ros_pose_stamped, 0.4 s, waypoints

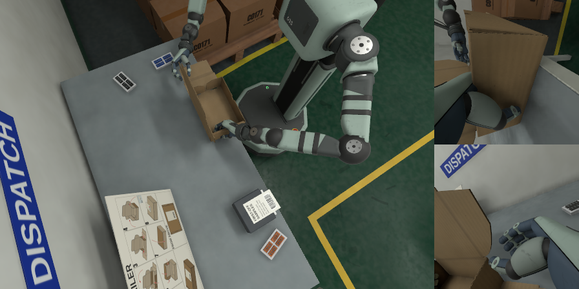R 528 -113 93, 5 98 -21, 100 -5 -2, 23, tips 14 23 104, 18 60 105, 4 58 105, -10 57 102. L 498 167 23, 58 -2 -81, 1 100 -1, 3, tips 15 -33 103, 19 -48 104, 4 -50 104, -10 -50 102. Base. Camera 691 459 977, -16 -26 -95, -89 45 3
right_pose: {position: {x: 0.5282, y: -0.1135, z: 0.0928}, orientation: {x: -0.567, y: -0.531, z: -0.452, w: 0.439}}
right_gripper: {position: 0.0228}
right_thumb: {thumb_x: 0.0140, thumb_y: 0.0234, thumb_z: 0.1039}
right_index: {index_x: 0.0183, index_y: 0.0598, index_z: 0.1051}
right_middle: {middle_x: 0.0036, middle_y: 0.0578, middle_z: 0.1052}
right_ring: {ring_x: -0.0099, ring_y: 0.0568, ring_z: 0.1019}
left_pose: {position: {x: 0.4984, y: 0.1671, z: 0.0234}, orientation: {x: 0.003, y: 0.952, z: -0.008, w: 0.305}}
left_gripper: {position: 0.0035}
left_thumb: {thumb_x: 0.0149, thumb_y: -0.0327, thumb_z: 0.1029}
left_index: {index_x: 0.0191, index_y: -0.0481, index_z: 0.1043}
left_middle: {middle_x: 0.0039, middle_y: -0.0496, middle_z: 0.1036}
left_ring: {ring_x: -0.0102, ring_y: -0.0502, ring_z: 0.1016}
base: {forward: 0.0000, left: 0.0000, turn_left: 0.000}

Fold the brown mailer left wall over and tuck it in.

right_pose: {position: {x: 0.4843, y: -0.1666, z: 0.0766}, orientation: {x: -0.625, y: -0.550, z: -0.412, w: 0.371}}
right_gripper: {position: 0.0360}
right_thumb: {thumb_x: 0.0122, thumb_y: 0.0154, thumb_z: 0.1044}
right_index: {index_x: 0.0181, index_y: 0.0669, index_z: 0.1051}
right_middle: {middle_x: 0.0034, middle_y: 0.0647, middle_z: 0.1052}
right_ring: {ring_x: -0.0101, ring_y: 0.0638, ring_z: 0.1019}
left_pose: {position: {x: 0.4994, y: 0.1669, z: 0.0139}, orientation: {x: 0.005, y: 0.951, z: -0.008, w: 0.310}}
left_gripper: {position: 0.0000}
left_thumb: {thumb_x: 0.0189, thumb_y: -0.0657, thumb_z: 0.0819}
left_index: {index_x: 0.0162, index_y: -0.0292, index_z: 0.0943}
left_middle: {middle_x: 0.0043, middle_y: -0.0428, middle_z: 0.1007}
left_ring: {ring_x: -0.0096, ring_y: -0.0472, ring_z: 0.1004}
